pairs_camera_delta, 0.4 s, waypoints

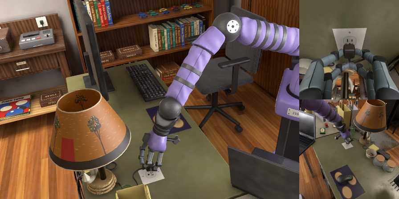R -12 244 1090, -33 86 39, 30 49 -82, 21, tips 18 -18 145, 18 19 145, -18 5 140, -18 -5 140. Camera 844, -10 -84 -54

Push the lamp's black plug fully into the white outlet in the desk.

position x=+1 y=+8 z=+3 rotation rx=-0.8 ry=-0.2 rz=+1.4 grip=-15 thumb thumb_x=+0 thumb_y=+36 thumb_z=-22 index index_x=+0 index_y=-49 index_z=-35 middle middle_x=+0 middle_y=-32 middle_z=-25 ring ring_x=+0 ring_y=+32 ring_z=-25
